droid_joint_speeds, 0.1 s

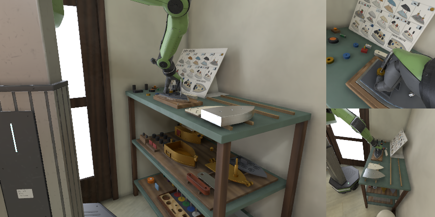R joints -48 75 103 -32 124, 340 -503 836, 23 18 -96, 63 -78 1, 15, tips 17 25 107, 18 66 108, 6 44 74, -10 40 66. Torso joints 762. Base. Camera -768 -403 1050, 96 -5 -26, -5 -100 -1

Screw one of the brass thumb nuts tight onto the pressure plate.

[0.13, -0.19, 0.16, -0.47, 0.02, 0.86, -0.001, 0.018, -0.009, 0.000, 0.003, -0.009, 0.000, 0.000, 0.000, 0.000, 0.000, 0.000, 0.000, 0.000, 0.000, 0.00]
